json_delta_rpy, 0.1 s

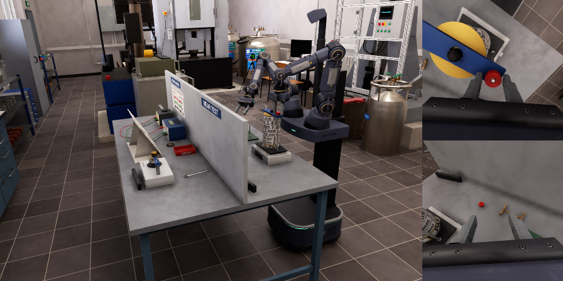R 470 -157 249, 67 47 -57, 57 -82 0, 59. L 372 182 325, 0 0 -100, -46 89 0, 38. Base. Camera 1308 1755 848, -29 -89 -36, -95 32 -4

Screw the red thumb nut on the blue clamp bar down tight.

{"left": {"position": {"x": -0.1, "y": -0.4, "z": -0.1}, "rotation": {"roll": -0.1, "pitch": -0.1, "yaw": 11.0}}}
